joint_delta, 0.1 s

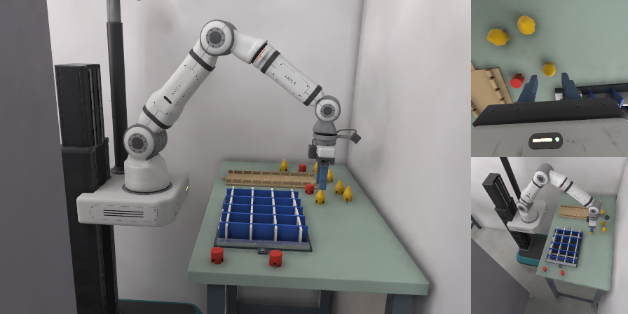R joints 9 32 94 0 54 -9, 617 -89 66, 0 0 -100, 0 -100 0, 44. Torso joints 437. Camera 423 -1237 458, -6 96 -27, 100 6 2

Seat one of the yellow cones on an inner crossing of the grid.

R500517508500475501500
